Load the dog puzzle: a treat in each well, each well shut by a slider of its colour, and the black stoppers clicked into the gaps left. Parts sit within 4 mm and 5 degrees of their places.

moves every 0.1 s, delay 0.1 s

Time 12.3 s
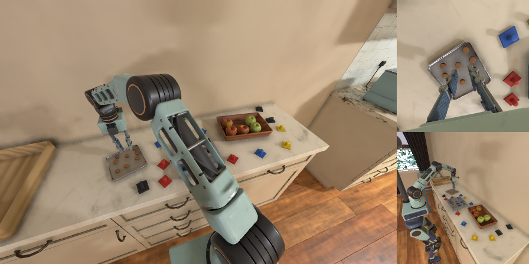C543 R410640372501600500595499531030e476543322

R499506500
hold
hold
hold
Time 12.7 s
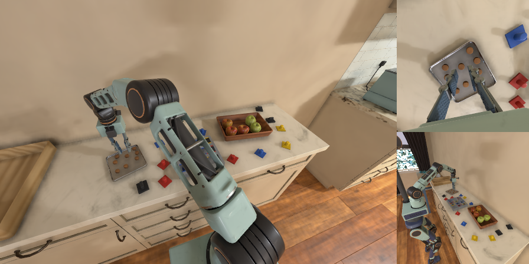C543 R409643371501600500595499531030e476545323

R498510500
R496519500
R497522500
R499518500
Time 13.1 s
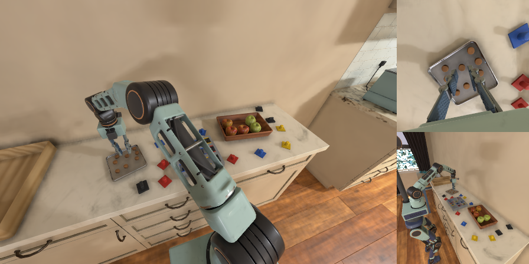C543 R408647371501600500595499531030e474547324

R500511500
R500504500500500500484
hold
R500500500
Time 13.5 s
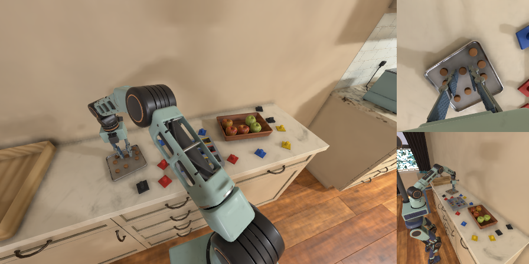C543 R408652371501600500595499531024e473549324

hold
hold
R500500500500500500492
R500499500
